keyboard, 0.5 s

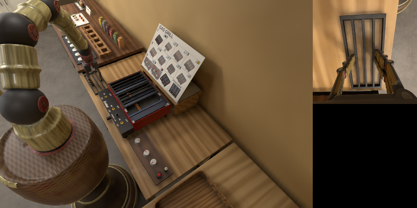R -457 924 962, 0 100 1, -83 0 -56, 61. Base. Camera 946, 0 78 62, 100 0 0

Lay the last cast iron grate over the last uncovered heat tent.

> d4 r82 s4 e9 x10
